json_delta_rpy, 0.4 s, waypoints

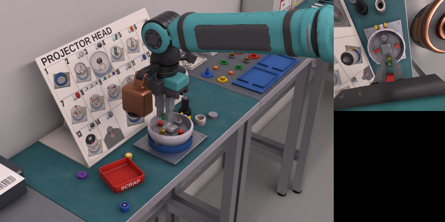R 648 79 113, 0 -1 -100, -99 -12 1, 18. Camera -72 837 803, 57 -61 -55, -73 -69 1

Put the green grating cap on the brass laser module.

{"arm": {"position": {"x": 1.4, "y": 4.6, "z": -6.5}, "rotation": {"roll": 0.5, "pitch": -0.3, "yaw": -0.1}, "grip": 0.00}}
